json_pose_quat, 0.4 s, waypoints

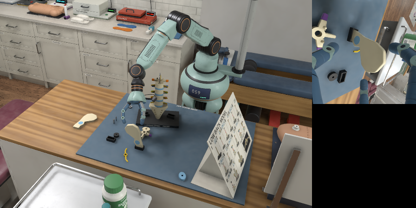R 690 -188 137, 64 25 -72, 76 -20 61, 101, tips 0 -59 147, 50 29 147, -50 29 147. Base. Camera 1755 295 1054, -77 -28 -57, -36 93 3
{"arm": {"position": [0.690, -0.188, 0.137], "rotation": [0.129, 0.691, 0.619, 0.351], "gripper": 0.101, "thumb": [0.000, -0.059, 0.147], "index": [0.050, 0.029, 0.147], "middle": [-0.050, 0.029, 0.147]}, "base": [0.000, 0.000, 0.000]}

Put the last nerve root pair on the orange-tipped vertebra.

{"arm": {"position": [0.714, -0.183, 0.109], "rotation": [0.104, 0.693, 0.609, 0.371], "index": [0.051, 0.030, 0.147], "middle": [-0.051, 0.029, 0.147]}}
